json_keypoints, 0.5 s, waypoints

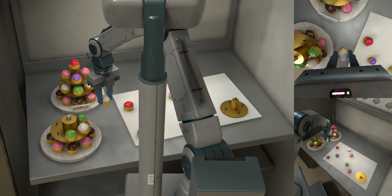R 521 313 117, -1 0 -100, 65 -76 0, 32. Camera -719 163 1068, 79 0 -61, 0 -100 1
{"arm": {"points": [521.8, 312.4, 236.8, 504.4, 332.2, 116.9, 537.8, 293.0, 116.7]}}

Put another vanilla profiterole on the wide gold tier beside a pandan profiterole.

{"arm": {"points": [472.5, 445.7, 260.3, 454.8, 463.2, 140.5, 489.2, 428.8, 140.2]}}
